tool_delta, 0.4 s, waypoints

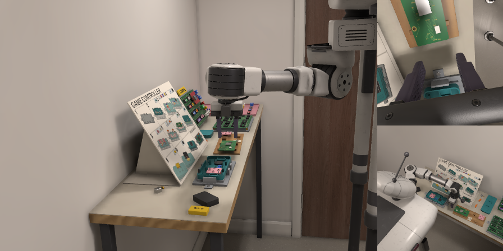R 121 400 1384, 0 100 0, 98 0 -21, 47. Base. Camera 483, -1 25 97, 100 6 0

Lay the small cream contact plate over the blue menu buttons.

R654515532501501498500 B500500500
